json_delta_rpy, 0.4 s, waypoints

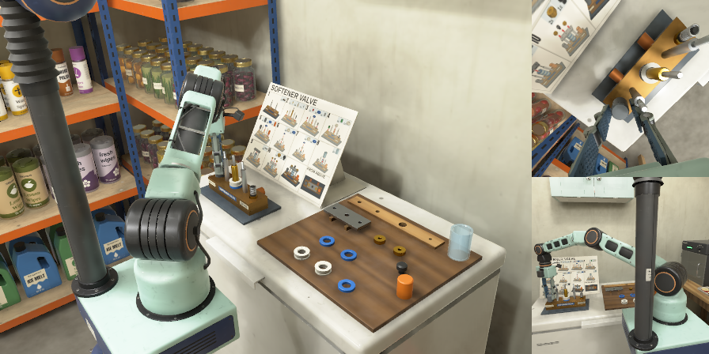R 446 539 93, 0 0 -100, -56 -83 0, 42. Base. Camera -235 -722 784, 50 73 -46, 81 -59 -7

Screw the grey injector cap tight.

{"arm": {"position": {"x": 0.0, "y": 0.1, "z": 0.1}, "rotation": {"roll": 0.0, "pitch": 0.0, "yaw": -0.2}, "grip": 0.01}, "base": {"forward": 0.0, "left": 0.2, "turn_left": 0.0}}
